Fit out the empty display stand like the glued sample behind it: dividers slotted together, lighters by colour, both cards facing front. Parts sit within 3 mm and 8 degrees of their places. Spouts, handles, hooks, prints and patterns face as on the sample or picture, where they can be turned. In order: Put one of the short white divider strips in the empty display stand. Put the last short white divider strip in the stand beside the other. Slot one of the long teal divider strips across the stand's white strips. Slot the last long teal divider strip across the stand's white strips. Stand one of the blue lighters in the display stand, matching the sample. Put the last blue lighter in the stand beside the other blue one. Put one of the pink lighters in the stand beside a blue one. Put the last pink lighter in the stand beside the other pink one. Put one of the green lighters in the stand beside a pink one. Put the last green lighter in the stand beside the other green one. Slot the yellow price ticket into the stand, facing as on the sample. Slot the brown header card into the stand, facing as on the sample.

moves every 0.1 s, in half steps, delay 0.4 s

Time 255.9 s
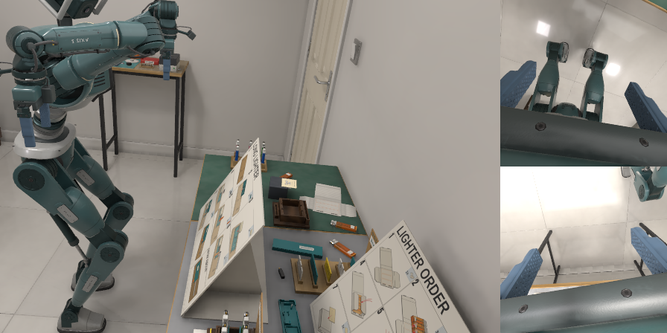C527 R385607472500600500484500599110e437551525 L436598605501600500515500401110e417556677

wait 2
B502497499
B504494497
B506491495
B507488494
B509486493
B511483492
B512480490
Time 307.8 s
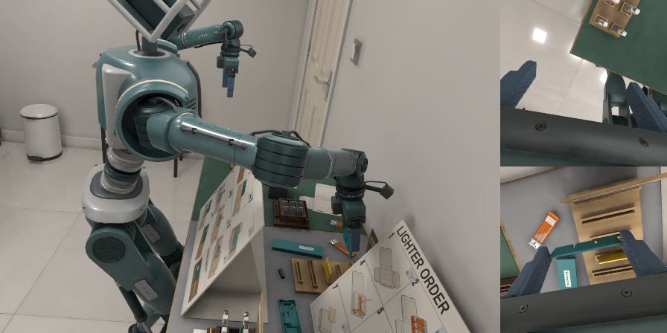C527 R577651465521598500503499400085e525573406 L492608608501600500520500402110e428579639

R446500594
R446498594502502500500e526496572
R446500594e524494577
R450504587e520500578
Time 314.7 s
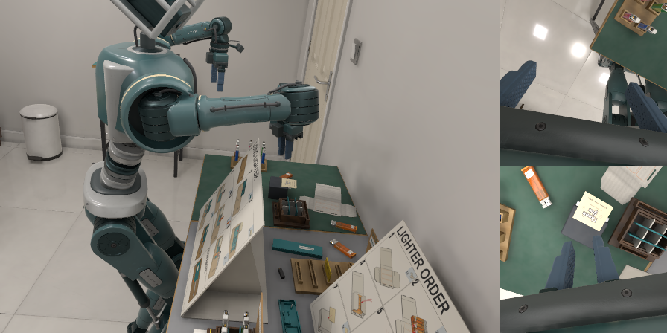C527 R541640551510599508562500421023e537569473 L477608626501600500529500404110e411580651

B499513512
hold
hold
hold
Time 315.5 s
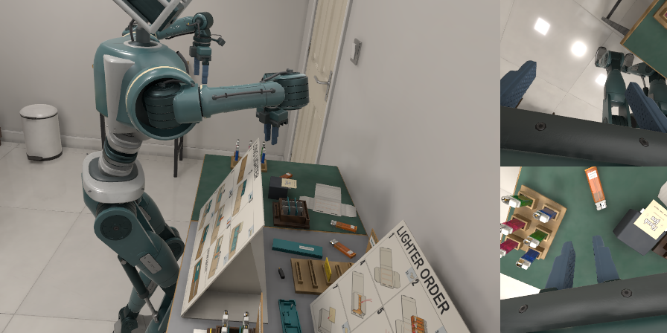C527 R533640571509599508568500427023e535569493 L464608640501600500536500407110e395580660

R498500506500494500500
R497500512498488502500
R497500518498480502500
R498500524496474502500
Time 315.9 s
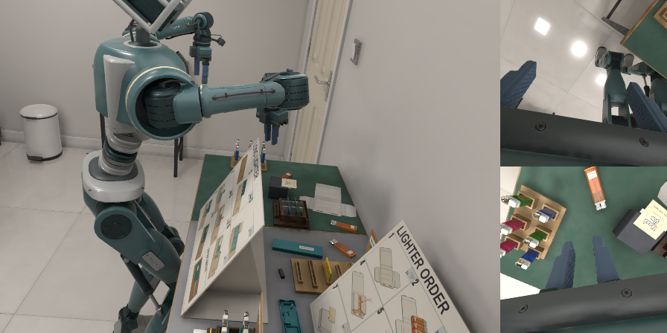C527 R533640571509599508568500427023e535569493 L464608640501600500536500407110e395580660

R496498528496468502500
R495498533496466502500
R493500535496464502500
R495502533494464502500
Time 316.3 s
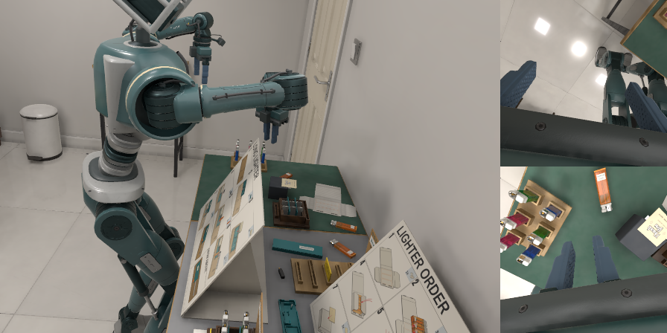C527 R532641575507599508578500437023e534570497 L464608640501600500536500407110e395580660

R495502533494464502500
R495504533496464502500
R497508532496464500500
R496512528496464500500
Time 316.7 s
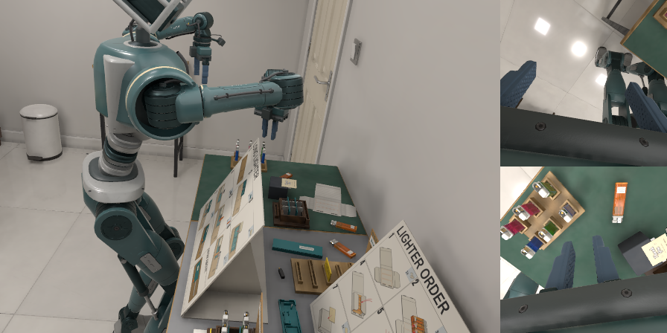C527 R531640582502600505592500461023e532572505 L463608640501600500536500407110e395580660

R498516520496470500500
R499518514496476500500
R500514506498482498500
R500508502498490498500
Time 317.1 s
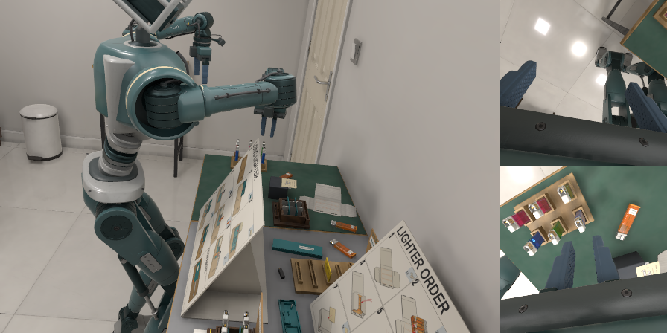C527 R530642590500600502600500490023e529575513 L463608640501600500536500407110e395580660

R500504500
hold
hold
R500512496500498502500
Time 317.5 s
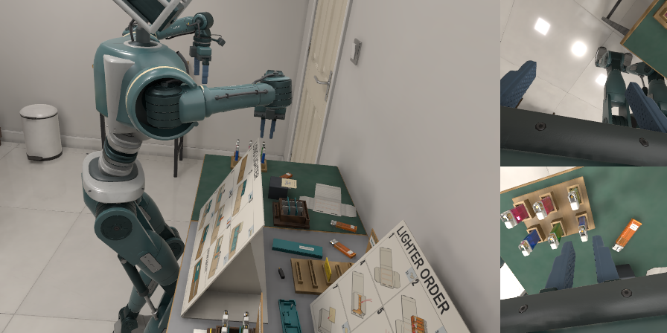C527 R530645591500600500600500502023e528577517 L464608640501600500536500407110e395580660

R498526494
R497540492500498500500
R500546494500498500500
R500548496
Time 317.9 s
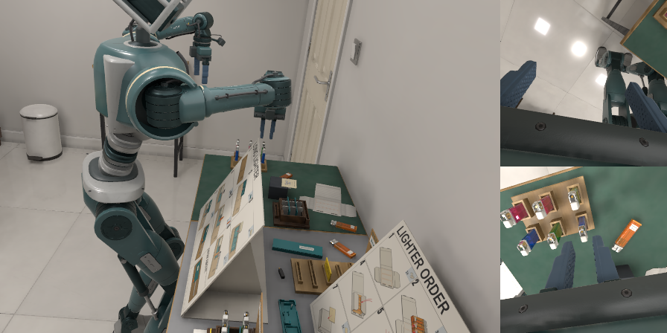C527 R530646591500600500600500502023e528578517 L463608640501600500536500407110e395580660

R500546500
R500538500
R500528500
R500514500
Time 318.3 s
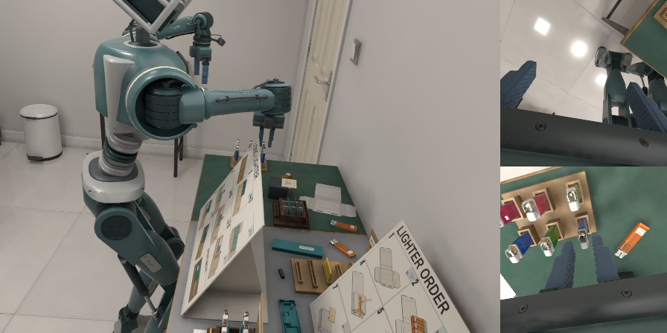C527 R529656590499600500600501504023e528583516 L463608640501600500536500407110e395580660

hold
hold
R500498500500500500484
hold
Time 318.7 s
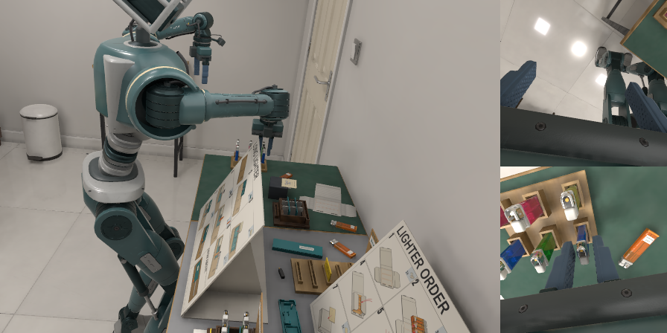C527 R529662590499600500600501504023e527587517 L464608640501600500536500407110e395580660

hold
hold
hold
R500500500500500500496
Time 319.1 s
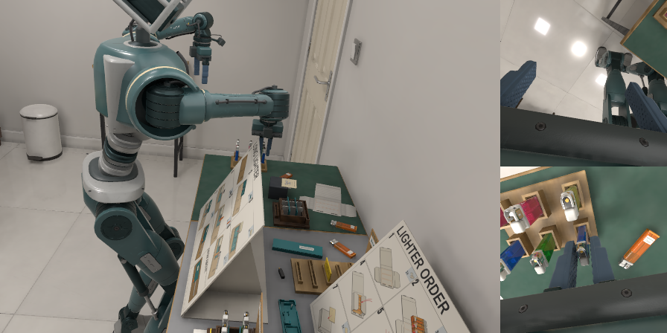C527 R529662590499600500600501504011e527587517 L463608640501600500536500407110e395580660

R500500500500500500504
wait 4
R500488500
R500474500
R500456500
R500440496
R505434482
R513442461
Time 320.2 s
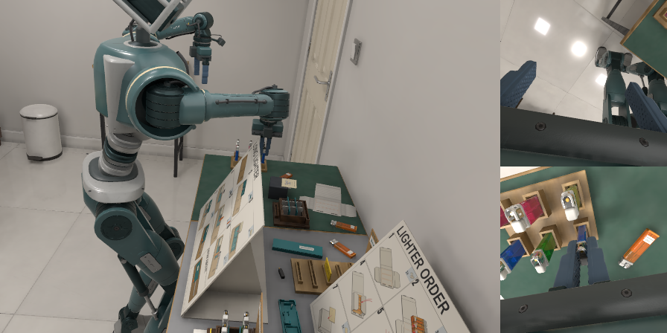C527 R529660590499600500600501504010e528585517 L464608640501600500536500407110e395580660

R521458434
R527472414
R531486407
R530496403e519486408
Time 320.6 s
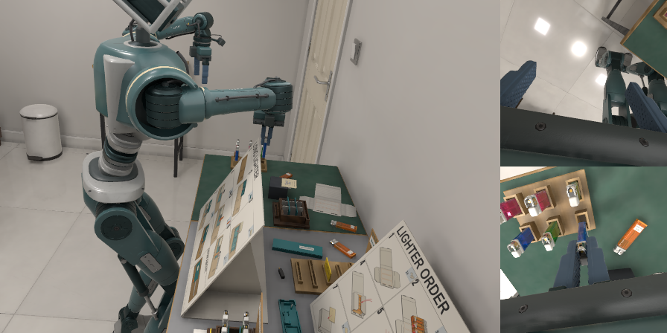C527 R530647587500600500600500504010e530578511 L463608640501600500536500407110e395580660

R530500403e513490407
R530502403e507496409
R530504403498502500500e501498410
R530502403e495500412
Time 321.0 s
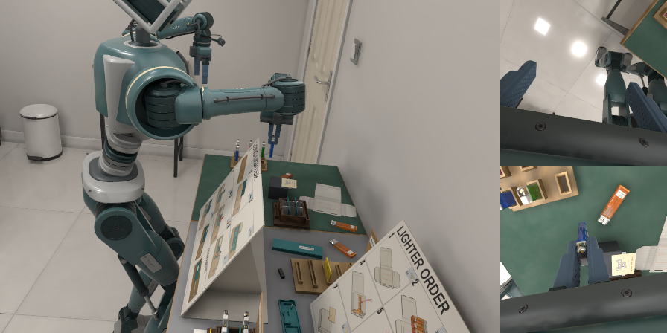C527 R537642565499600500600501504010e536574491 L464608640501600500536500407110e395580660

R531502405e489500415
R528502403e483500415
R528502403e479502417
R530502403e473502418
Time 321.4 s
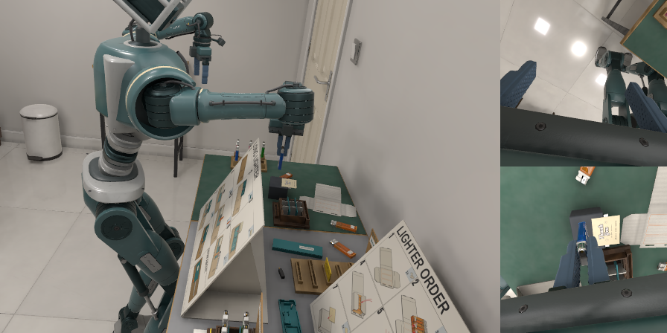C527 R543642547499600500600501503010e536573470 L464608640501600500536500407110e395579660

R531504405
R527508412
R522518428498502500500
R514530451
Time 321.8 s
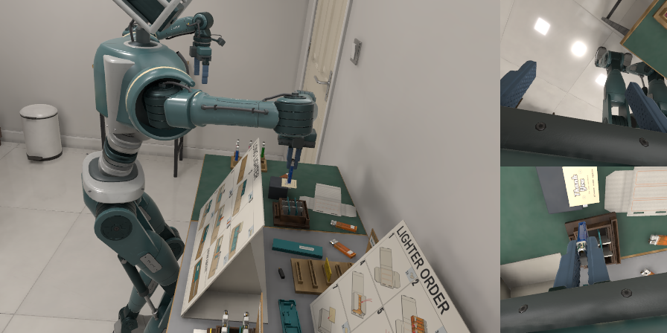C527 R550643525499600500600501503010e531573451 L464608640501600500536500407110e395580660

R508528475
R503522492
hold
R500504502
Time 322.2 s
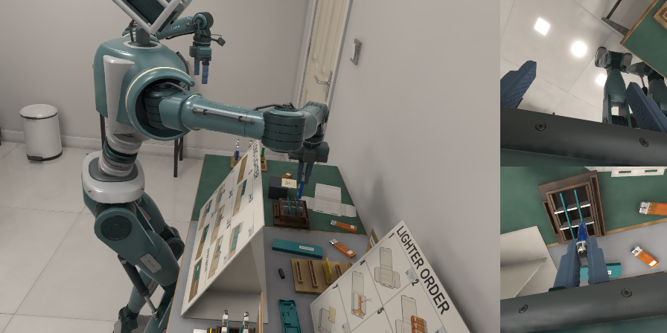C527 R555647507499600499600501502010e526576440 L463608640501600500536500407110e395580660

R500500502
hold
hold
R500502502502500500500
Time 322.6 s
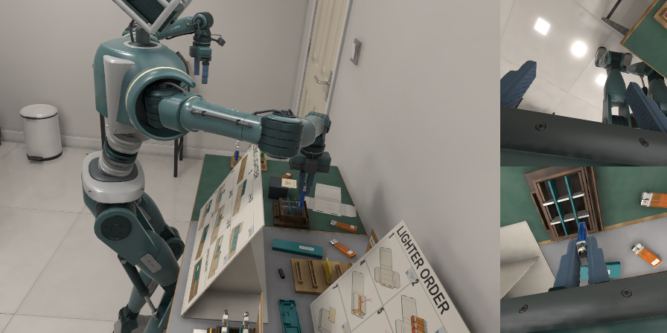C527 R556650506499600499600501502010e526577439 L463608640501600500536500407110e395580660

R500506502
R500510500
R500512500
R500512500
R500510500
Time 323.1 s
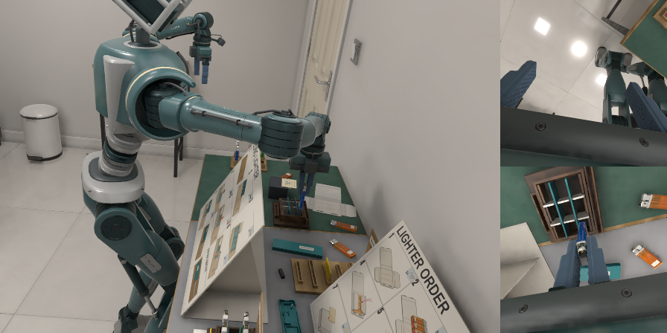C527 R556650506499600500600501502010e526578439 L463608640501600500536500407110e395580660

R500510500
R500510500
R500510500
R500510500
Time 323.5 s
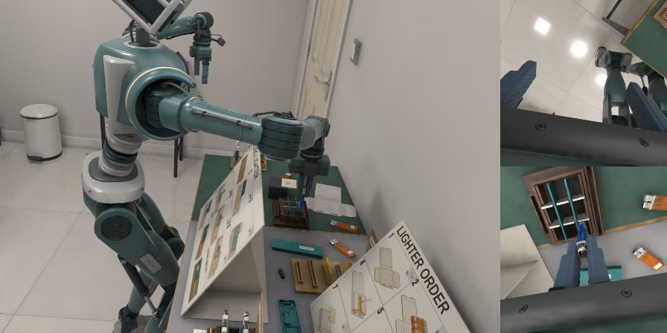C527 R556653506499600500600501502010e526579440 L463608640501600500536500407110e395580660

R500512500
R500512500
R500510500
R500510500
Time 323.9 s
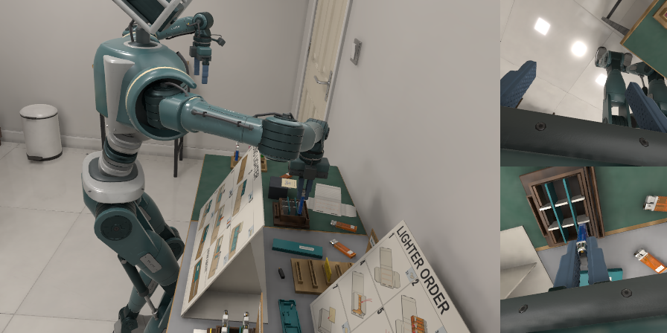C527 R556655506499600500600501502010e526579440 L463608640501600500536500407110e395580660

R500510500
R500510498
R500510498
R500510500
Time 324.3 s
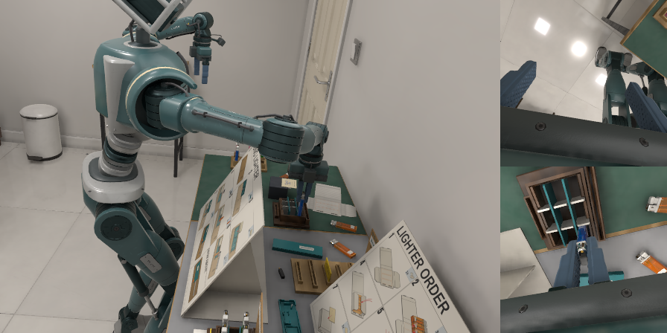C527 R556658506499600500600501502010e527580440 L463608640501600500536500407110e395580660

R500510500
R500510500
hold
R500500500500500500510
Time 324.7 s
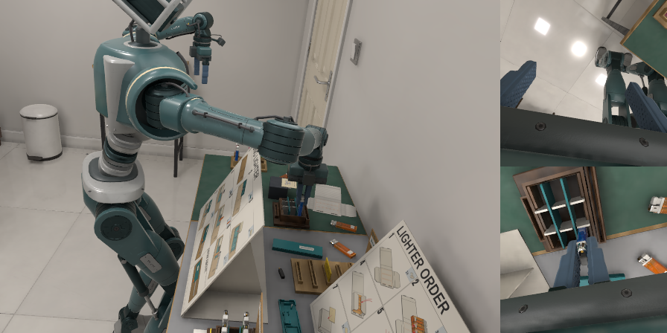C527 R556660506499600500600501502010e527581440 L463608640501600500536500407110e395580660

hold
hold
hold
hold
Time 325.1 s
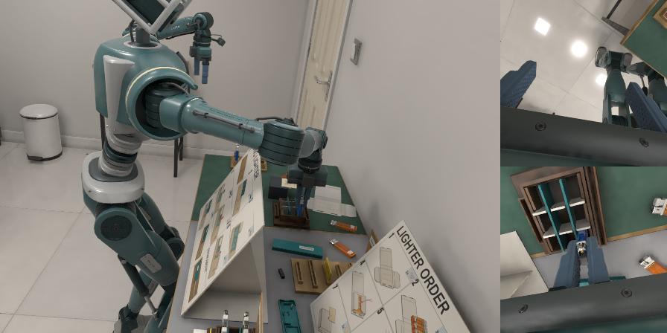C527 R555661506499600500600501502014e527582441 L463608640501600500536500407110e395580660

hold
R500488500
R500472500
R500456502e495480492
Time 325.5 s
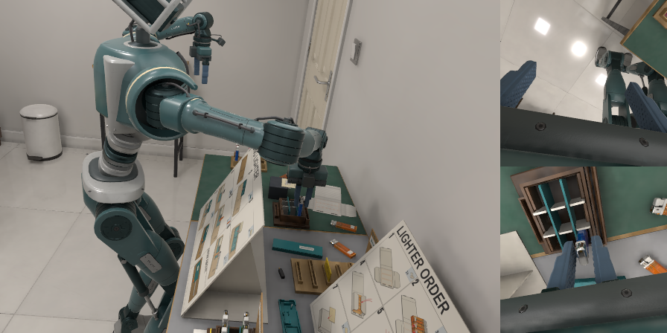C527 R555661506499600500600501502020e527582441 L463608640501600500536500407110e395580660

R496446506e498476498
R484452527e505476512
R468466551
R456478572
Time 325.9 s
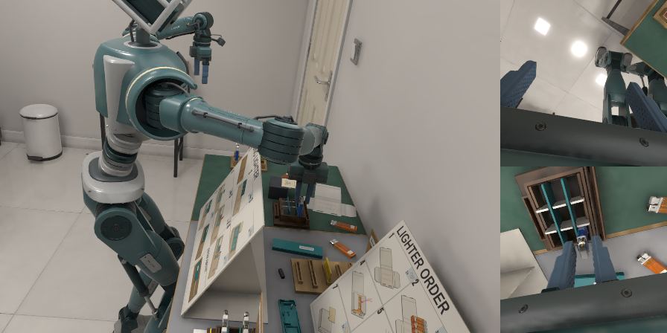C527 R556654506499600500600501502020e526580440 L464608640501600500536500407110e395580660

R449490586
R445498591
R443498593500498500500
R445498591e523494582
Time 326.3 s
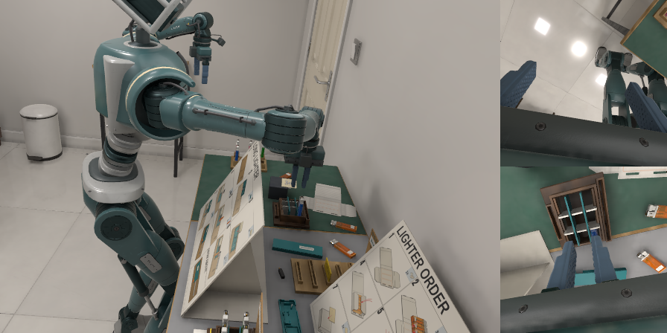C527 R549647516499600500600501502020e529575445 L463608640501600500536500407110e395580660

R445498591e517488589
R443496591e513496587
R445496589e507502588
R445498591e500498596
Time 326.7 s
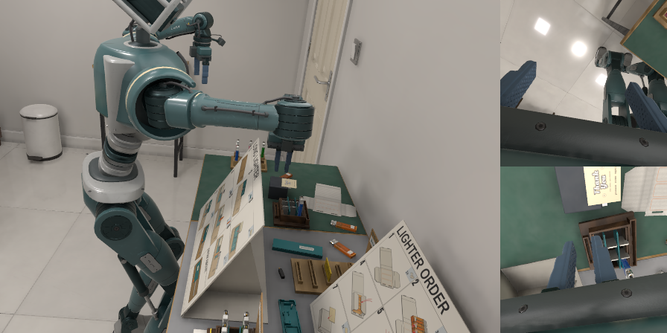C527 R537646536499600499600501503020e535575463 L464608640501600500536500407110e395580660

R443498593
R443496591
R445498589
R447498587502498502500
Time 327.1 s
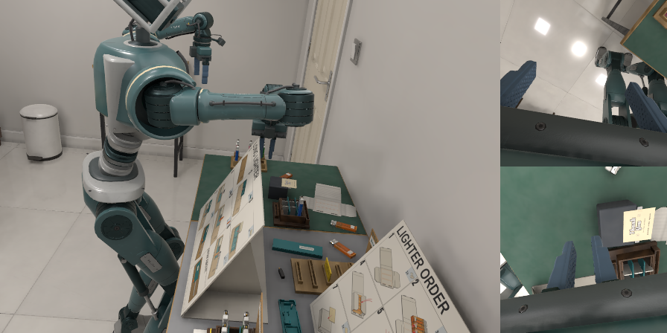C527 R525646556499600499600501503020e537574484 L463608640501600500536500407110e395580660

R447500585
R456508572
R466518555
R480522532500500500500
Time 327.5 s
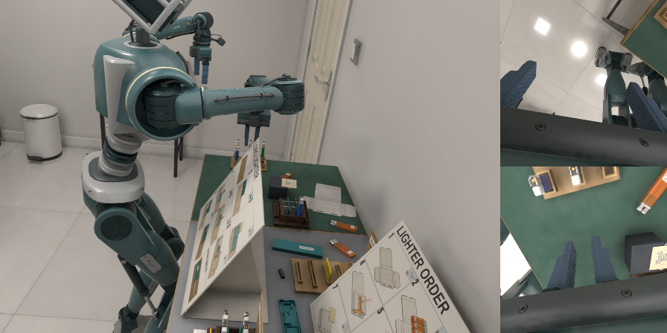C527 R511645578499600499600501503020e533575505 L464608640501600500536500407110e395580660

R493518513
R498510504
hold
hold
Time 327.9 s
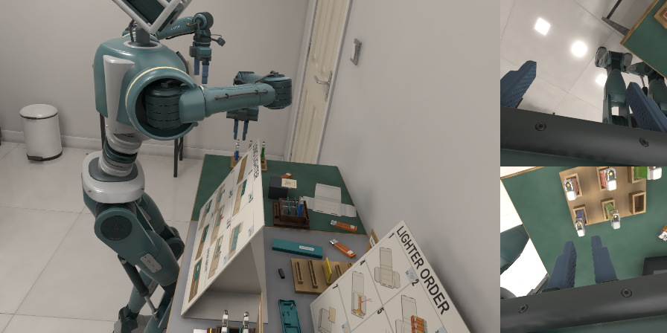C527 R504649588499600499600501504020e527578518 L463608640501600500536500407110e395580660

R500508500
R502518502500500498500
R502528502
R500534502
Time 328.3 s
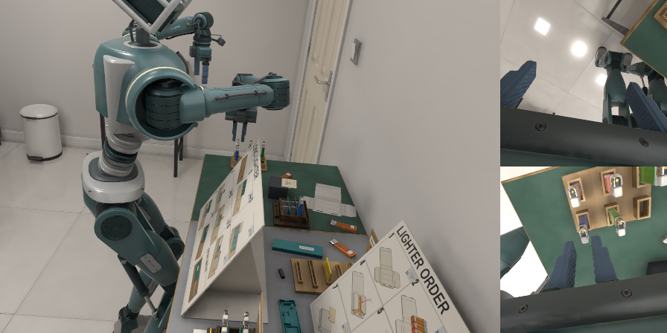C527 R504650589499600499600501504020e527579518 L463608640501600500536500407110e395580660

R500538500
R500536500
R502526500
R500516500
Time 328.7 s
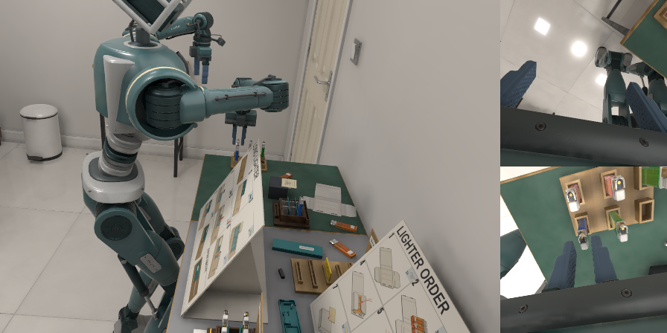C527 R504655589500600499600501504020e526582519 L463608640501600500536500407110e395580660

R500508500
R500502500
hold
R500500500500500500486
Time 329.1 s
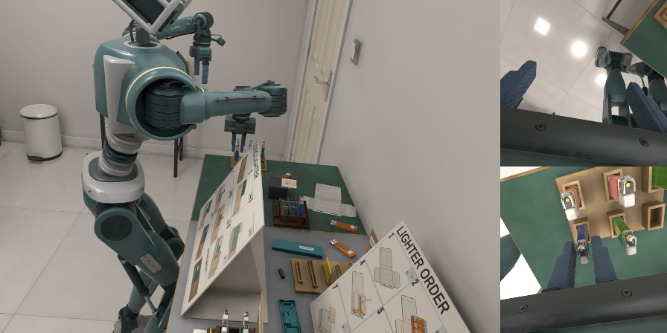C527 R504661589499600499600501504020e526585520 L463608640501600500536500407110e395580660

R500500500
hold
hold
hold
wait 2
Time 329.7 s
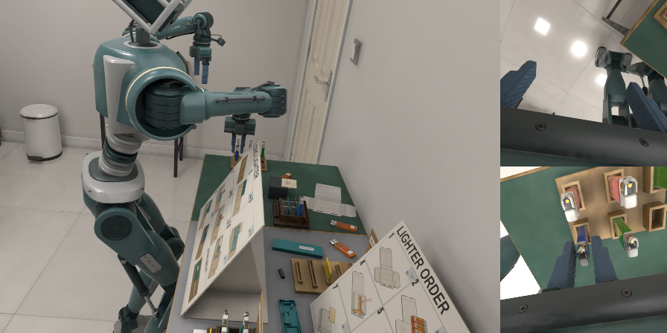C527 R504662589499600499600501504015e526585520 L463608640501600500536500407110e395580660

hold
R500488500500500500504
R500474500
R502456498
R503442492
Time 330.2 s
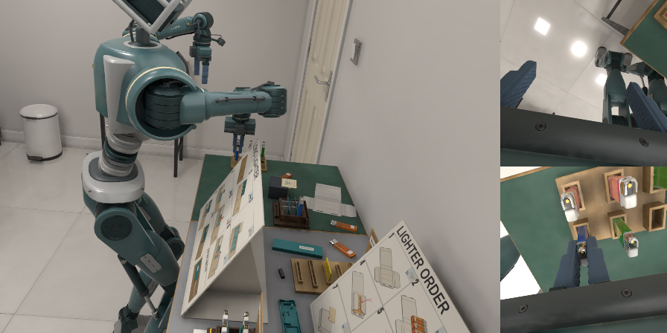C527 R504661589499600499600501504010e526585520 L463608640501600500536500407110e395580660

R514442471
R526452446
R538468425
R543482412
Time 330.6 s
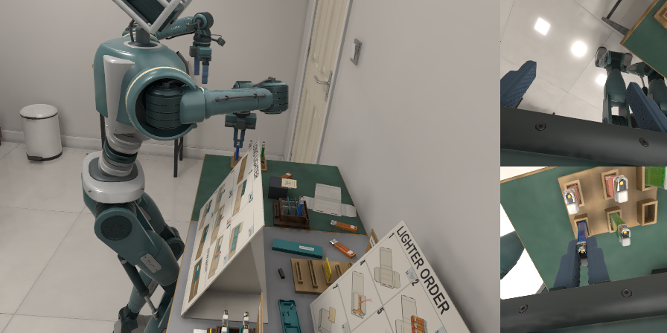C527 R505651588500600500600500504010e527580518 L463608640501600500536500407110e395580660

R545494408
R545498408e520488404
R545498408e513488407
R545498408500502500500e506492403
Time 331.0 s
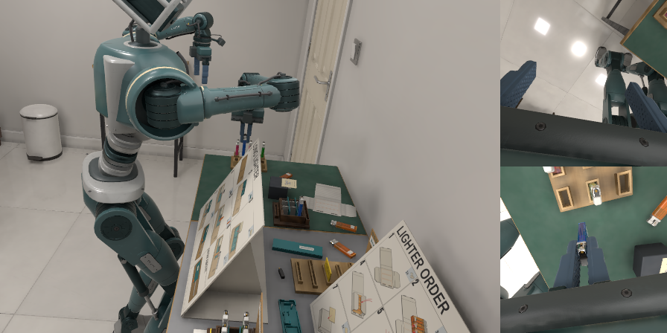C527 R512645573499600500600501504010e533575502 L464608640501600500536500407110e395580660

R547500408
R547498410
R545500406
R545500408
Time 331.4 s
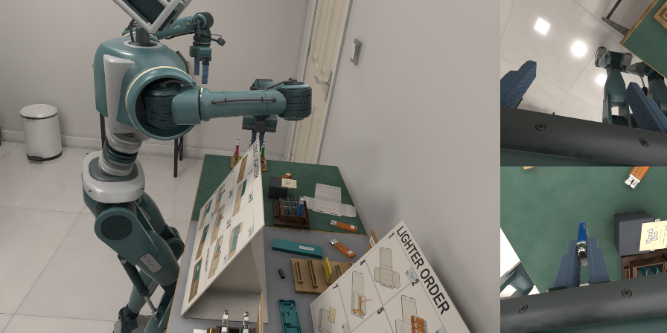C527 R524644550499600500600501503010e537573480 L463608640501600500536500407110e395580660

R547498408
R545498408e469498418
R543502408498502500500
R541504414
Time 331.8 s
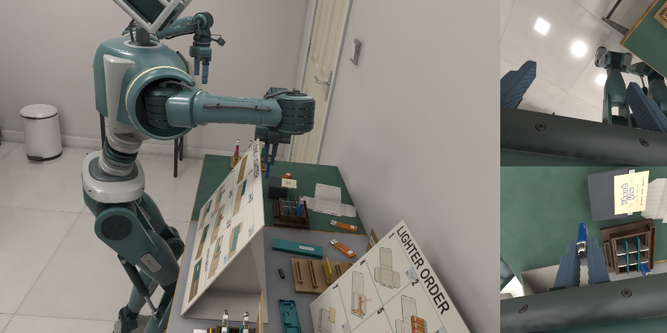C527 R532644532499600500600501503010e534573458 L463608640501600500536500407110e395580660

R535516431
R524526450
R514528473
R506522494
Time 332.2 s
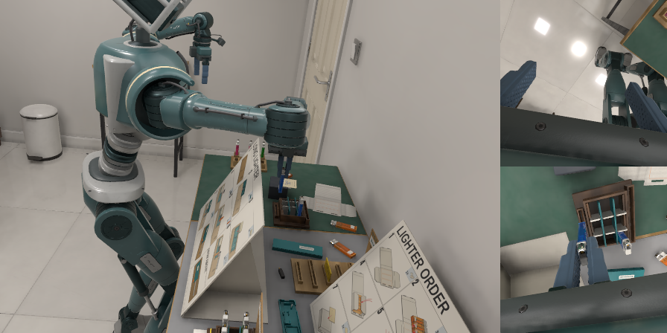C527 R542644513499600500600501502010e526574440 L463608640501600500536500407110e395580660

R500512500
hold
hold
hold
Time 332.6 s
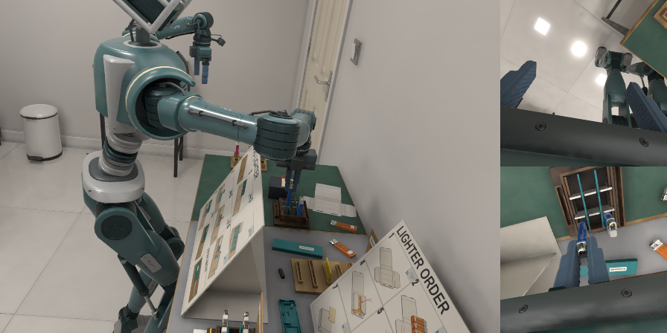C527 R546650506499600499600501502010e524577436 L463608640501600500536500407110e395580660

R500502502
R500506502
R500510500
R500510500502500498500
R500510500
R498510500500500500500
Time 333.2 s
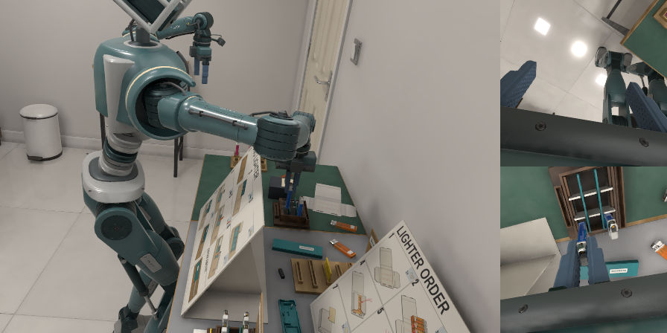C527 R545651506499600499600501502010e524578436 L463608640501600500536500407110e395580660

R500512500
R500512500
R500510498
R500508500
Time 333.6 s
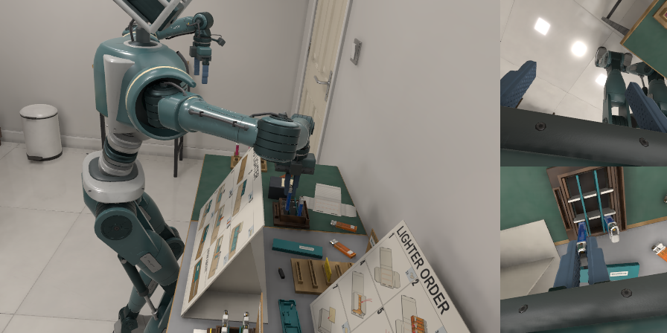C527 R545653506500600500600500502010e524578436 L463608640501600500536500407110e395580660

R500510500
R500512500
R500510500
R500510500
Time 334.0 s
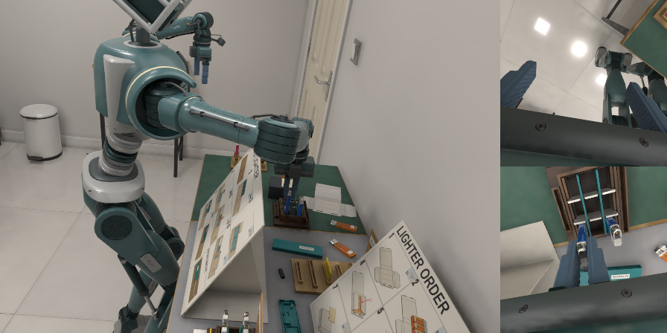C527 R545655506499600500600501502010e524579437 L463608640501600500536500407110e395580660

R500510500
R500510500
R500510500
R500510500
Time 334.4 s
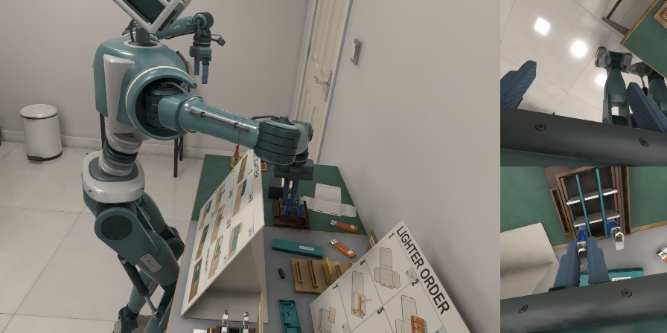C527 R545657506499600500600501502010e525580437 L464608640501600500536500407110e395580660

R500508500
R500508500
hold
R500500500500500500510
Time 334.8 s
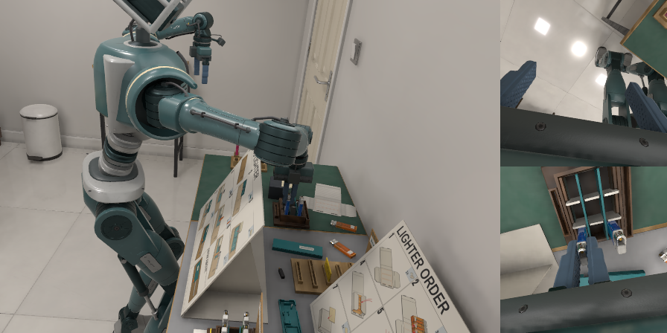C527 R545660506499600500600501502010e525581437 L463608640501600500536500407110e395580660

hold
hold
hold
hold
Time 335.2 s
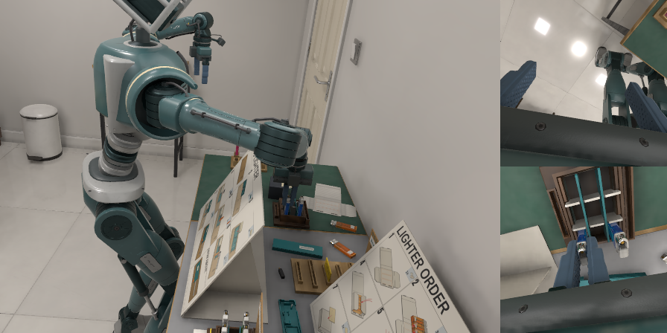C527 R545661506499600500600501502010e525582437 L463608640501600500536500407110e395580660

hold
hold
hold
hold
hold
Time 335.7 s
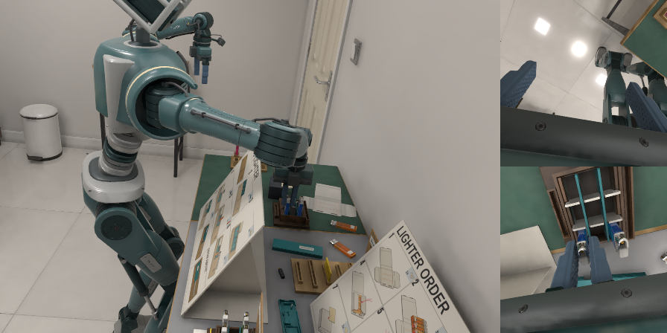C527 R545661506499600500600501502020e525581437 L463608640501600500536500407110e395580660

R500488500
R500472500e498484498
R498456502e496476494
R497446508
R491452533502500502500
R483464562504500502500
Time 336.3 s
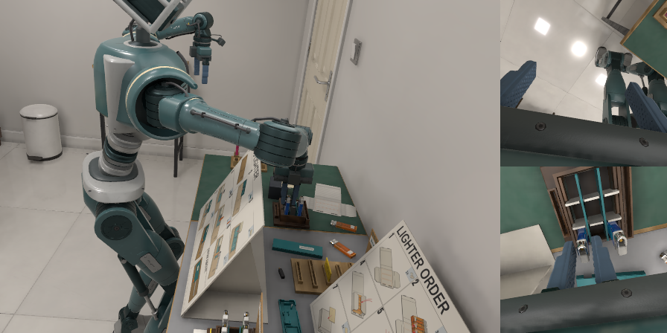C527 R545658506499600500600501502020e525580437 L464608640501600500536500407110e395580660

R475480584504500500500
R472490599504500500500
R468496605506500500500
R468498607506498500500e531496590
